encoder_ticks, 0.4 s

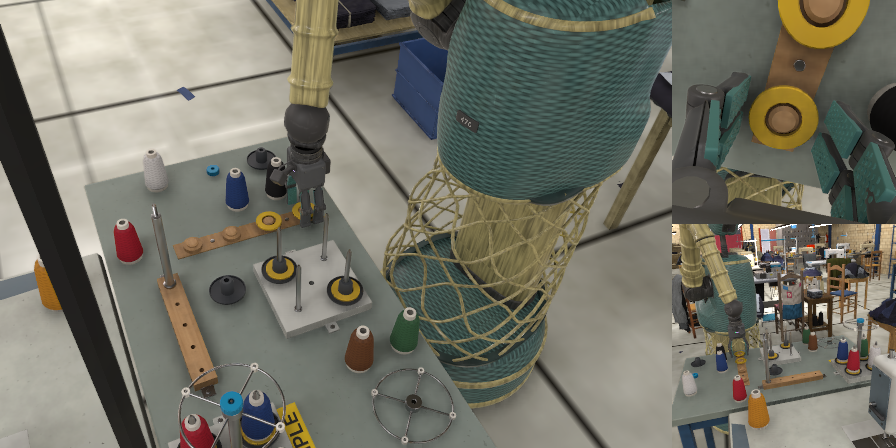R joints 145 1 15 131 -32 -18 55, 542 -118 27, 0 0 -100, -23 -97 0, 64. Torso joints 532. Base. Camera 1147 662 980, -47 -52 -71, -78 62 6
3696,2060,2216,3533,1689,1842,2678,64,532,0,0,2048

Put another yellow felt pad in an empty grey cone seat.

3696,2059,2216,3534,1689,1844,2678,52,532,0,0,2048
